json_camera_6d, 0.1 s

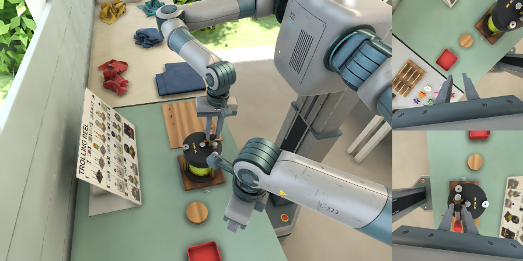R 60 17 876, -3 67 74, -100 4 -8, 24. L 101 230 618, -3 67 74, 44 -66 61, 31. Base. Camera 874, 3 -67 -74
{"right": {"position": [0.060, 0.017, 0.876], "rotation": [0.085, 0.744, -0.662, -0.996, 0.041, -0.081], "gripper": 0.024}, "left": {"position": [0.101, 0.230, 0.618], "rotation": [-0.898, -0.345, 0.273, 0.439, -0.659, 0.611], "gripper": 0.031}, "base": [0.000, 0.000, 0.000]}

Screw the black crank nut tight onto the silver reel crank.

{"right": {"position": [0.061, 0.017, 0.875], "rotation": [0.528, 0.645, -0.553, -0.849, 0.375, -0.373], "gripper": 0.039}, "left": {"position": [0.101, 0.229, 0.618], "rotation": [-0.898, -0.344, 0.274, 0.439, -0.658, 0.612], "gripper": 0.031}, "base": [0.000, 0.000, 0.000]}
